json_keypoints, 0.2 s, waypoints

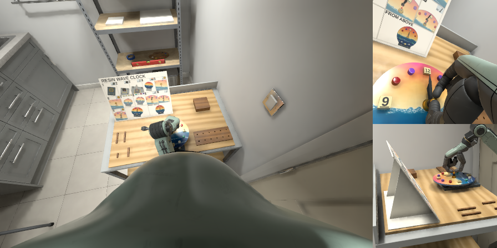R 492 78 85, 0 0 -100, 94 -34 0, 0, tips 21 42 130, 24 67 132, 8 54 75, -13 52 67. Base. Camera 99 -3 788, 53 -2 -85, -4 -100 0
{"arm": {"points": [492.3, 78.7, 204.5, 483.0, 81.7, 84.5, 501.8, 74.9, 84.5], "thumb": [21.4, 41.8, 129.8], "index": [24.3, 66.8, 132.4], "middle": [7.8, 54.0, 75.2], "ring": [-13.4, 52.2, 67.0]}, "base": [0.0, 0.0, 0.000]}

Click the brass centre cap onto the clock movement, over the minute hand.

{"arm": {"points": [492.2, 77.8, 207.3, 479.3, 83.2, 87.2, 505.8, 73.6, 87.3], "thumb": [21.5, 33.9, 129.6], "index": [23.5, 75.0, 132.3], "middle": [7.8, 52.9, 77.2], "ring": [-13.4, 51.2, 69.0]}, "base": [0.0, 0.0, -0.001]}
